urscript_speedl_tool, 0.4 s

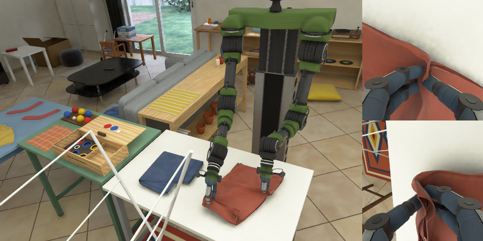R 38 1003 897, -18 88 -43, 34 47 82, 0, tips 0 -5 145, 12 10 148, -12 11 148. L 316 1024 967, 0 100 0, -38 1 -92, 0, tips 0 7 144, 12 -7 146, -12 -7 146. Base. Camera 1852, -5 52 85, 100 9 0

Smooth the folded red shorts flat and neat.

speedl(in_tool([0.000, 0.000, 0.000, 0.00, 0.00, 0.00]), a=5) # right
rq_move(255) # right
set_thumb([0.000, 0.000, 0.000]) # right
set_index([0.000, 0.000, 0.000]) # right
set_middle([0.000, 0.000, 0.000]) # right
speedl(in_tool([-0.002, 0.000, 0.041, 0.00, 0.00, 0.00]), a=5) # left
rq_move(255) # left
set_thumb([0.000, 0.000, 0.000]) # left
set_index([0.000, 0.000, 0.000]) # left
set_middle([0.000, 0.000, 0.000]) # left
set_base([0.000, 0.000, 0.000])
